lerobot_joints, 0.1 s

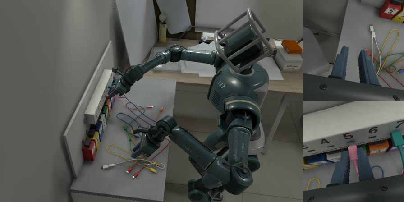R joints 91 7 -87 67 52 -73 64, 669 -3 203, 67 0 -74, 0 -100 0, 15. L joints 100 87 -81 116 81 -76 30, 462 409 262, 57 0 -82, 0 -100 0, 20. Torso joints 382. Base. Camera 313 1136 1175, 9 -75 -65, -99 -13 2
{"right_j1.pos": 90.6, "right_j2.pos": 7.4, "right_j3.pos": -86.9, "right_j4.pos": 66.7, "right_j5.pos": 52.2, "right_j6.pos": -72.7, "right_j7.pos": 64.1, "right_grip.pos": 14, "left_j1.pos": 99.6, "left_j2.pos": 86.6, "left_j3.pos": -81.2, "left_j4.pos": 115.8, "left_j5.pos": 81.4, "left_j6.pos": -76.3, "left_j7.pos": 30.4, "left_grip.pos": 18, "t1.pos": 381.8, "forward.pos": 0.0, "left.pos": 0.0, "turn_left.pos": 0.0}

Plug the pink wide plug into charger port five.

{"right_j1.pos": 90.3, "right_j2.pos": 6.9, "right_j3.pos": -86.9, "right_j4.pos": 65.3, "right_j5.pos": 52.1, "right_j6.pos": -71.9, "right_j7.pos": 63.4, "right_grip.pos": 0, "left_j1.pos": 99.5, "left_j2.pos": 86.5, "left_j3.pos": -81.2, "left_j4.pos": 115.8, "left_j5.pos": 81.4, "left_j6.pos": -76.3, "left_j7.pos": 30.4, "left_grip.pos": 18, "t1.pos": 381.8, "forward.pos": 0.1, "left.pos": 0.0, "turn_left.pos": 0.0}
